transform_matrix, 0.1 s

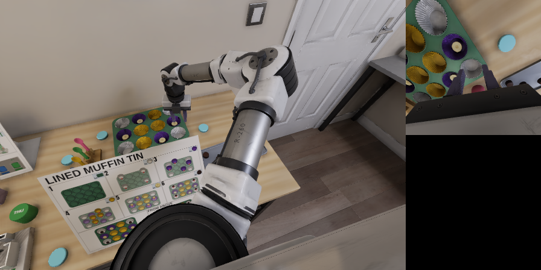R 784 -68 102, 0 0 -100, -26 -96 0, 40. Base. Head -16 52. Camera 242 -21 668, 59 -17 -79, -28 -96 0
matrix: 0.965 -0.264 0.001 0.784 -0.264 -0.965 -0.002 -0.068 0.002 0.002 -1.000 0.102; gripper: 0.040
base: 0.000 0.000 0.000
head: -0.281 0.908

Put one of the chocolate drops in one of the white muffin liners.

matrix: 0.964 -0.264 -0.004 0.755 -0.264 -0.964 -0.002 -0.114 -0.003 0.003 -1.000 0.101
